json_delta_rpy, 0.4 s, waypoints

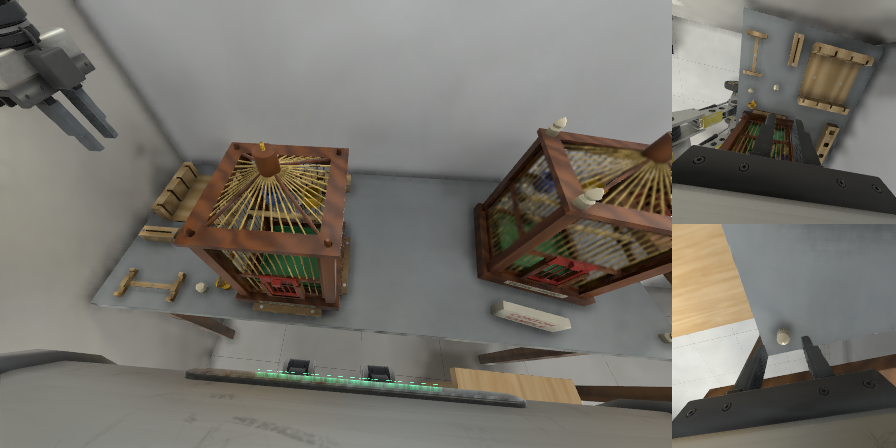R 240 -714 58, 1 0 -100, 100 -3 1, 48. L 401 400 341, 0 0 -100, 100 -2 0, 24. Base. Head 4 55. Camera 112 5 550, 57 4 -82, 7 -100 0

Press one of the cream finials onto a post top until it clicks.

{"right": {"position": {"x": 0.4, "y": 0.7, "z": -40.8}, "rotation": {"roll": 0.0, "pitch": 0.1, "yaw": 0.1}, "grip": 0.36}, "left": {"position": {"x": 0.1, "y": -0.1, "z": 0.0}}, "base": {"forward": -0.1, "left": 0.0, "turn_left": 0.0}}
